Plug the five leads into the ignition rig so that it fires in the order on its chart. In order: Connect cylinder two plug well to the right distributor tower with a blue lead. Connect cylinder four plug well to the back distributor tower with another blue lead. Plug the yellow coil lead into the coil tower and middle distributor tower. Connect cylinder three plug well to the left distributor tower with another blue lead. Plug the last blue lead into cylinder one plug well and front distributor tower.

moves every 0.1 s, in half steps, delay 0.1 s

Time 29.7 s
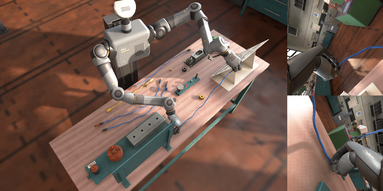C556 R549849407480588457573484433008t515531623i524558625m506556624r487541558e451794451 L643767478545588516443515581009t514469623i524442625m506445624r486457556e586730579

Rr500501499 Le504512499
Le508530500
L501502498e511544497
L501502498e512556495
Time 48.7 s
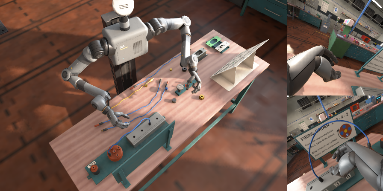C556 R470804406589546506507501400027t517525623i526569624m506569625r487540566e362793493 L576804464447546429420500559027t517475624i525432624m506431624r487459566e574772603

L498498506 B444499522
L499498502 B439499523
B436498525
L499498502 B435498526
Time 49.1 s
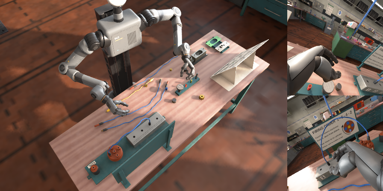C556 R467803432588546513514500401027t517525623i526569624m506569625r487540566e354793508 L568803498453546425415500553027t517475624i525432624m506431624r487459566e558772631

B436498524
R500500500 L500500500 B439499522
B444499521
B450499519
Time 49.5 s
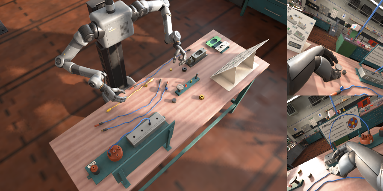C556 R461803457587545519522500402027t517525623i526569624m506569625r487540566e344793524 L558803531459545421411500546027t517475624i525432624m506431624r487459566e537772663

B458499517
L502502496 B468499512
B478500508
B489500503
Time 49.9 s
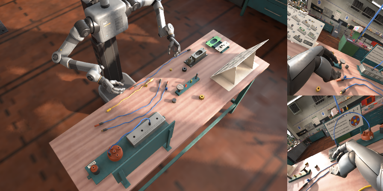C556 R457803473586545524527500404027t517525623i526569624m506569625r487540566e336793534 L550803551463545419409500542027t517475624i525432624m506431624r487459566e521772684

hold
hold
hold
hold
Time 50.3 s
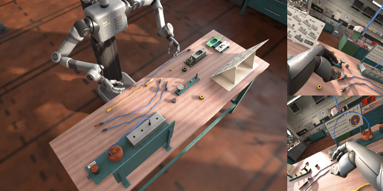C556 R457804473586546524527500404027t517525623i526569624m506569625r487540566e335793536 L549803551463546419409500542027t517475624i525432624m506431624r487459566e519772686

hold
hold
hold
hold
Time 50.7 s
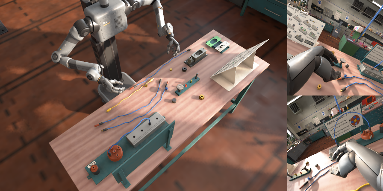C556 R457803473586545524527500404027t517525623i526569624m506569625r487540566e335793536 L549803552463546419409500542027t517475624i525432624m506431624r487459566e519772686

Le496508500
Le488522501
Le484530500
Le480536499
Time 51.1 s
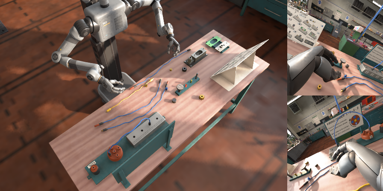C556 R457803473586546524527500404027t517525623i526569624m506569625r487540566e335793536 L549803552463545419409500542027t517475624i525432624m506431624r487459566e518774686

Le477542497
L498500499e472550494
L498500499e467556489
Le462562482
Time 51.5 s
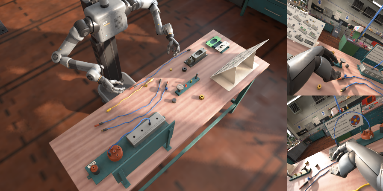C556 R457803473586546524527500404027t517525623i526569624m506569625r487540566e335793536 L549803552463545419409500541027t517475624i525432624m506431624r487459566e513783686

L498498499e457568475
Le450572466
L499500497e446572457
L499500497500502500500e446568448
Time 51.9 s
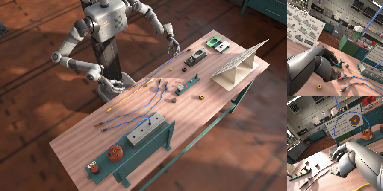C556 R457803473586546524527500404027t517525623i526569624m506569625r487540566e335793536 L549803552463545419409500541027t517475624i525432624m506431624r487459566e503798680

L498500499e462546461
Le483518484
hold
hold
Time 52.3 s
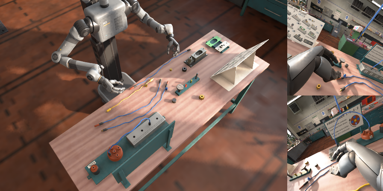C556 R457803473586545524527500404027t517525623i526569624m506569625r487540566e335793536 L549803552463545419409500542027t517475624i525432624m506431624r487459566e495808673

hold
R503502506497500505500t500497500i500502500m500502500 L507500508505500496500t500502500i500497500m500498500
R508504511493498512500 L514502517509502491500
R511506517491498518500t500498500 L520504527512504486500t500502500
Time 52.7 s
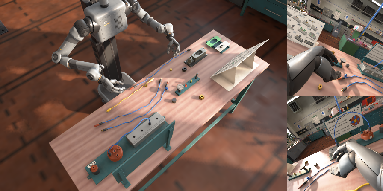C556 R457804474584548523527500404029t517524623i526570624m506570625r487540566e335793536 L550803553464548420409501542029t517476624i526430624m506430624r487459566e495808673

R514508521489498521500 L526508532517506482500
R516510525487496525500 L531510535520508479500
R518512526486496526500 L534512539521508477500
R520512527485496528500 L536512542522508476500
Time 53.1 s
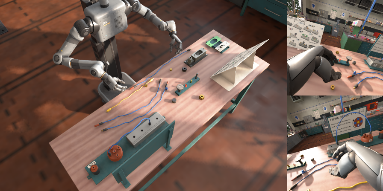C556 R460806479574564520530495405031t517522623i526571624m506571625r487540566e337794534 L556806561468563430412508547032t517477624i526429624m506429624r487459566e500801678

R519512528484496530500 L536510542524508477500
R518512530482496529500 L536508542524508477500
R519512528483496527500 L536508542522508476500
R519512528485496528500 L536508542522508476500
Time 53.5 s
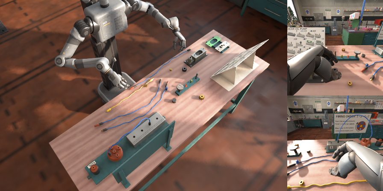C556 R464810485558581512533490406032t517522623i526571624m506571625r487540566e342795528 L565809570478580444417515554032t517477624i526429624m506429624r487459566e505793684

R521512529484496530500 L535508541525508475500
R521514529484498530500 L536508542525508475500
R521514529484498530500 L536508542522508476500
R521514529484496530500 L536508542522510476500
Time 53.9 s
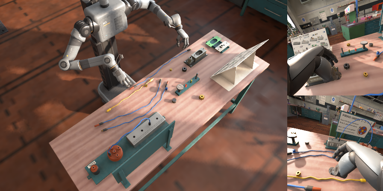C556 R467813491538592502538486408032t517522623i526571624m506571625r487540566e350796520 L573811580491592461425520563032t517477624i526429624m506429624r487459566e508786688

R519514528485496528500e555500466 L534510543524510477500
R519516528485496528500 L535512541522508476500
R519518528484496530500 L533514540522508476500
R521518529484496530500 L533516540524508477500
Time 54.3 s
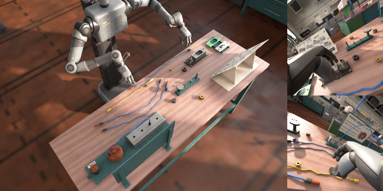C556 R471817497517598491543484411032t517522623i526571624m506571625r487540566e362797513 L582814590507597477433522571032t517477624i526429624m506429624r487459566e509780691

R521520529484496530500 L533518540523508474500
R521522529485496528500 L533522540523508474500
R519522528485496528500 L531526539524508477500
R519526528484496530500 L528532536524508477500
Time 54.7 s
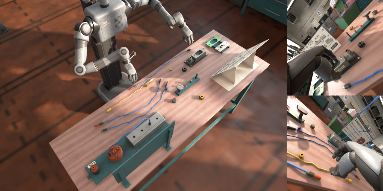C556 R475821503495598478549483415032t517522623i526571624m506571625r487540566e377799510 L590818600525597494442520579032t517477624i526429624m506429624r487459566e509776693

R519532528485498528500e565502497 L527538535522508476500
R516538525486498526500 L520548527519508478500
R511544517488498523500 L513556518516506483500
R506546510492498514500 L505552507510504490500
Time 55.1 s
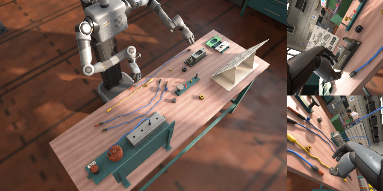C556 R478829508476591467554484418032t517522623i526571624m506571625r487540566e392800510 L596827607541591507450516585032t517477624i526429624m506429624r487459566e507778693

R501542503496498507500 L499546502506502494500
R498534499500498504500 L498534499503500495500
R498524499501500503500 L498524499502500496500
R500512500 L498512499
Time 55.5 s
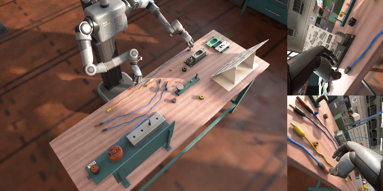C556 R478837509470588464556486419032t517522623i526571624m506571625r487540566e394801512 L596837607546588510451515586032t517477624i526429624m506429624r487459566e505785690

hold
hold
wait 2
R500500500 L500500500
R499506502t500495500i501506500m500506500 L503506499t500506500i500495500m500494500
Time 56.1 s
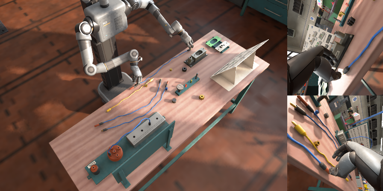C556 R478838509470588464556486418032t517522623i526571624m506571625r487540566e394802512 L596837607546588510452515586032t517477624i526429624m506429624r487459566e505786690

R498518504 L504518497
R498528504497500501500 L505528498501498498500m500496500
R498534504t500498500i500501500 L505534498
R498534504e499502502 L504534497
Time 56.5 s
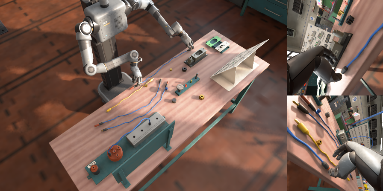C556 R478842509470588463556485418041t517518623i526576624m506576625r487540566e394803513 L597841607546588511451515586042t517483624i526424624m506424624r487459566e504788688

R499528502 L503530499
R500520500 L500522500
R500512500 L498516499
L500510500
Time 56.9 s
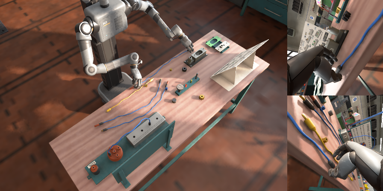C556 R478848510470588463556485419042t516517623i526576624m506577625r487540566e394803514 L598848607546588511451515586043t517483624i526424624m506424624r487459566e504792686

R500504500 L501512503
L501512503t502499500
hold
Lt503499500
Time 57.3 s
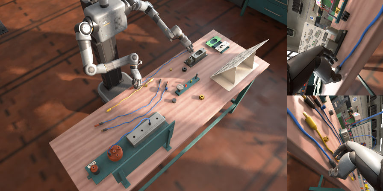C556 R477849509470588463556485419042t516517623i526576624m506577625r487540566e394803514 L597848607547588512451515586043t515483623i526424624m506424624r487459566e503793685

hold
Lt504500501
Lt505500501
hold
R504500500
Lt505499500
hold
Lt506499500
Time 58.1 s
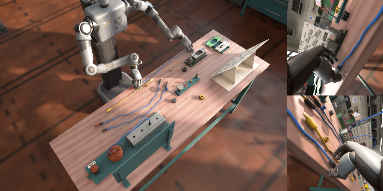C556 R478849510470588463556485419042t516517623i526576624m506577625r487540566e394803514 L598848607547588512451514586043t515483623i526424624m506424624r487459566e504793685

Lt506499501
Rt500503500i500498500m500497499 Lt504497501i500502500m500503500
R503502499t500505500i500496500m500494499 L499510502t502495500i500504500m500505500
Rt500505500i500496500m500495500 L498510504t501494500
R503502499t501500500i500496500m500496500 L499510502i500504500m500505500
R501502498i500496500m500496500 Lt502495500i500504500m500505500
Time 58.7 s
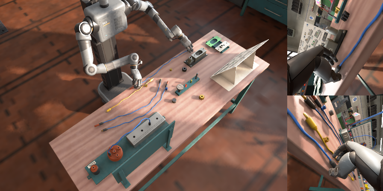C556 R478849510470588463556485419036t516519624i526573624m506572624r487540566e394804514 L597848607546588512451514586037t515481624i526427624m506428624r487459566e503793686

Rt501499500i500496500m500495500 L502510501t502494500i500504500m500505500
Ri500496500m500496500 Li500504500m500505500
Ri500496500m500496500 L502512501t503494500i500504500m500505500
Ri500496500m500495500 Lt503493500i500504500m500505500
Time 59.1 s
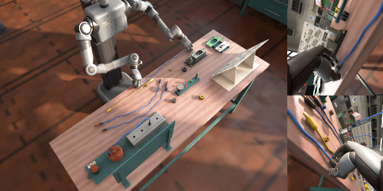C556 R477849509470588463556485419032t517519624i525568624m506567624r487540566e394804514 L597848607546588512451514586029t514479624i525432624m506434624r487459566e503793686

R503502499i500496500 Li500504500m500505500
Ri500496500m500495500 Lt504492500i500504500m500505500
Ri500496500m500495500 L503512499t504492500i500504500m500505500
Ri500496500m500495500 Lt504492500i500504500m500505500
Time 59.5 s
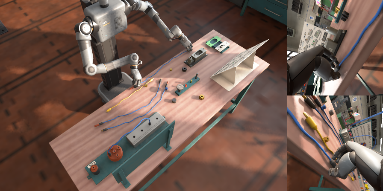C556 R477849509470588463556485419027t517519624i525563624m506561624r487540566e394804514 L597848607547588512451514586021t513476624i525437624m506440625r487459566e503793685

Ri500496500m500495500 Lt504491499i500504500m500505500
Ri500495500m500501500 Lt504491499i500504500m500501500
R502502501i500495500 Lt503497499i500505500m500499499
Rt500506500i500499500m500498500 Lt503496499i500501500m500502499
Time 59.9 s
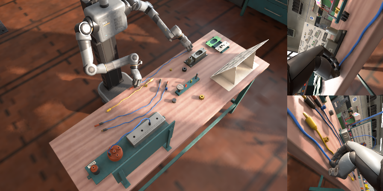C556 R478849509470588463556485419022t517518624i525559625m506556624r487540566e394804514 L597848607547588511451515586012t514471624i525441625m506444625r487459566e503793685

Rt501513498i500497498m500493498r500501498 Lt503488497i500504498m500507497r500500499
Rt501517497i500495498m500491497r500500497 L500512504501498503500t504479494i499507497m500510496r500500497
Rt501518496i500494498m500493497r500500497 Lt505473491i499511496m500511495
Rt502519495i500495498r500500497 Lt504475491i499512495m500512494r500500497
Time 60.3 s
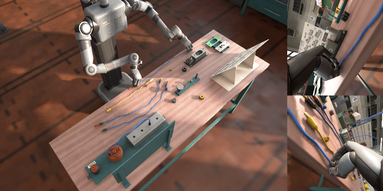C556 R477849510470588463556485419015t517522624i524555623m506552623r487540565e394804514 L597848607547588511451516586010t515469624i525441625m506445624r487459565e503793685

Rt502522494i500495497m500496497r500500497 Lr500500497
Rt502524493i500494497m500495497r500500497 Li499513495r500500497
Rr500500497 Lt505477492r500500497
hold
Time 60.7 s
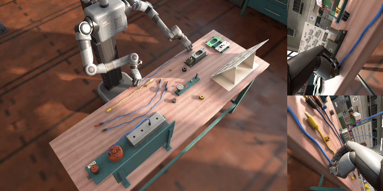C556 R477850510470588463556485418011t516523623i524552622m506550622r487540561e394804514 L597848607547588511451516586009t514468623i525441624m506444625r487459561e503794685

Rr500501498 Lr500499497
Rr500501498
hold
R506496494r500501499 L501508503r500499499
R506486494 L501498503
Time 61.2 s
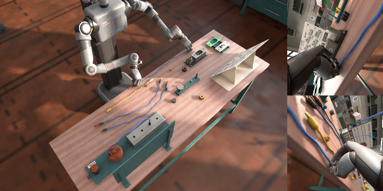C556 R477850510470588463556486418011t516524623i524552622m506550622r487541557e394804514 L597848607547588511451516586009t514468623i525441624m506444625r487458558e503794685

R507474495 L499484502
R508460498t503524493i499491497m500490496r500501499 L498464499t504480493i499511496m500511494r500499499
R504452502502500496500t502515497i499491498m500491497 L497450496499500502500t503484495i499509497m500510495
R503442504506502489500t502514497i499490497 L495436497493498510500
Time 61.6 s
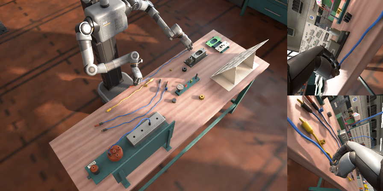C556 R479843510470588463556485419009t516527623i524555624m506551624r486543556e395803513 L597843607546588512450515585009t515468623i525441624m506444625r486457556e503791687

R504436505510502481500e490490490 L490428497485494515500
R508438507513502475500t502516496 L490426493481492519500t503482494
R507444504515504472500 L487430491478492524500t503483495e516446520
R503454499516504470500 L483438484477492526500
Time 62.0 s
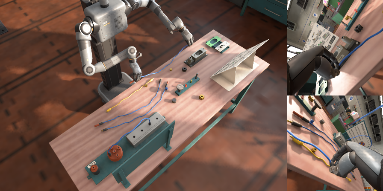C556 R480830511484595472552484416009t516526623i524554624m506550624r486543556e392801512 L594828605534594502445518581009t515468623i525441625m506445625r486457556e506782691

R498458492516502470500 L480448478475492525500t502484495
R492464485517502468500 L475458471475492525500
R486470479517504468500 L469468465477492526500
R482472474516504470500e435492503 L466476457477492526500
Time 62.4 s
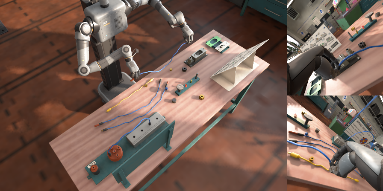C556 R480821509507599485546483413009t516526623i524554624m506550624r486543556e383802512 L589818599515598486436521574009t514469624i525441625m506445625r486457556e508775694

R480474469516504470500e429488505 L464482453475490525500
R478478465516504470500 L460484451475490525500
R474480463516504470500 L460486451475492525500
R471480462517502468500 L461486450475492525500
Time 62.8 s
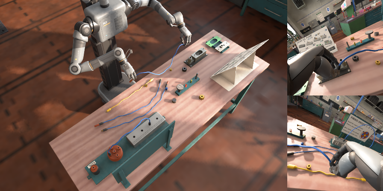C556 R476815503529596497540485410009t516526623i524554624m506550624r486543556e368800514 L580813588498595468427520566009t514469624i525441625m506445625r486457556e508779692

R470482459517502468500 L459488449477492526500
R471484457516504470500 L459488449475492525500
R471486457516504470500 L459488449475492525500
R469486456517504468500e441480534 L458490450476492523500
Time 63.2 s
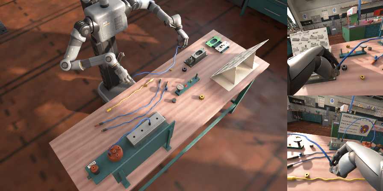C556 R471811494550586508535488407009t517526623i524554624m506550624r486543556e352797520 L570810577482585450420517557009t514469624i525441625m506445625r486457556e507786688

R468486453517504468500e448482533 L457488450476492523500
R468486453516504470500 L457488450475492525500
R469488456516504470500m500492495 L459488449475492525500
R471488457516504470500 L460490451478492524500
